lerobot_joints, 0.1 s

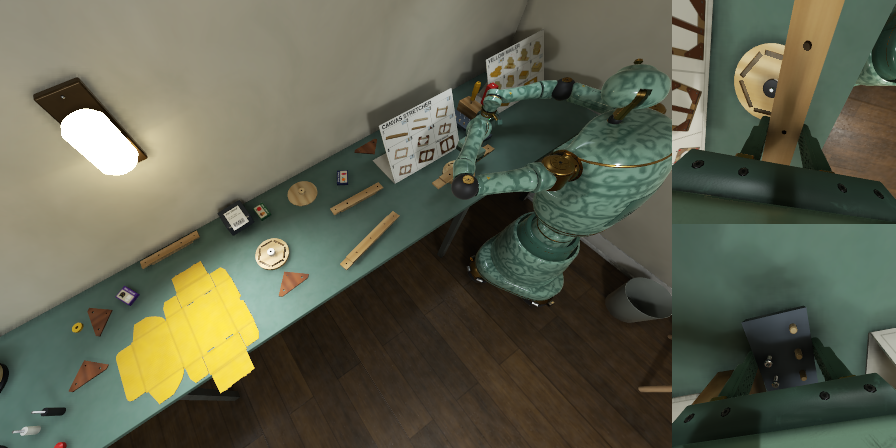R joints 95 3 -91 65 -129 102 -151, 570 17 811, 0 0 -100, -4 100 0, 72. L joints 100 71 -84 129 -126 113 -64, 410 297 898, -1 0 -100, -100 -8 1, 40. Torso joints 219. Base. Camera -141 1199 1999, 48 -19 -86, -51 -85 -9
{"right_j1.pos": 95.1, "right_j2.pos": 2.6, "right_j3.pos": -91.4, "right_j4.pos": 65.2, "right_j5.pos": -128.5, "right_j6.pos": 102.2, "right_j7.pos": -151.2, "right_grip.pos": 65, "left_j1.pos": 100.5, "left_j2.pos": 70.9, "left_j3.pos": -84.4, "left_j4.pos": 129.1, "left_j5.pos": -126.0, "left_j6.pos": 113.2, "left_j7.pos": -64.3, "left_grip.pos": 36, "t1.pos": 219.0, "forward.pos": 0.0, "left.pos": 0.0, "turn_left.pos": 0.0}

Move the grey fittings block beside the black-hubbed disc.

{"right_j1.pos": 95.0, "right_j2.pos": 6.3, "right_j3.pos": -89.9, "right_j4.pos": 77.2, "right_j5.pos": -131.3, "right_j6.pos": 105.4, "right_j7.pos": -144.3, "right_grip.pos": 56, "left_j1.pos": 100.7, "left_j2.pos": 71.0, "left_j3.pos": -84.3, "left_j4.pos": 129.3, "left_j5.pos": -125.9, "left_j6.pos": 113.4, "left_j7.pos": -64.3, "left_grip.pos": 27, "t1.pos": 218.3, "forward.pos": -0.1, "left.pos": 0.0, "turn_left.pos": 0.0}
